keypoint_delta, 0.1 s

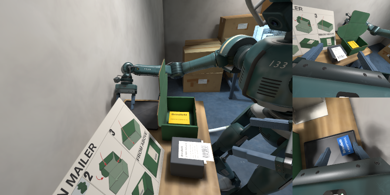R -163 452 670, -14 81 -56, -97 -1 24, 71. L 212 287 258, -67 31 68, 71 -1 70, 110. Base. Camera 1334, -6 52 85, 99 11 0

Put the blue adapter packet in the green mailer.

R497506502502499498502501498
